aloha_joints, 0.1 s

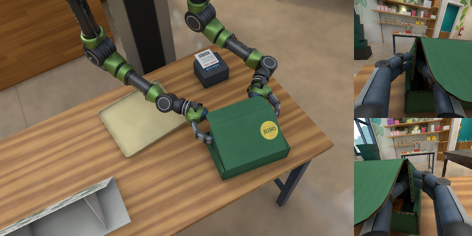R joints -34 -4 82 131 -19 -43, 568 70 113, 99 15 0, 15 -99 1, 0, tips 0 -7 144, 12 8 146, -12 8 146. L joints 33 -6 83 93 -78 -14, 565 304 109, 100 -9 0, -9 -100 0, 0, tips 0 6 145, 12 -8 145, -12 -9 144. Torso joints 640. Base. Camera 1086 -134 1141, -53 9 -84, 32 94 -10
[0.573, -0.113, 1.446, 1.626, -1.368, -0.244, 0.00, 0.000, 0.006, 0.145, 0.012, -0.008, 0.145, -0.012, -0.009, 0.144, -0.596, -0.077, 1.423, 2.289, -0.335, -0.754, 0.00, 0.000, -0.007, 0.144, 0.012, 0.008, 0.146, -0.012, 0.008, 0.146, 0.640, 0.000, 0.000, 0.000]

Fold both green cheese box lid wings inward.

[0.570, -0.117, 1.449, 1.620, -1.365, -0.240, 0.00, 0.000, 0.002, 0.142, 0.012, -0.003, 0.143, -0.012, -0.006, 0.143, -0.597, -0.073, 1.420, 2.272, -0.332, -0.733, 0.00, 0.000, -0.002, 0.142, 0.012, 0.004, 0.144, -0.012, 0.003, 0.144, 0.640, 0.000, 0.000, 0.000]
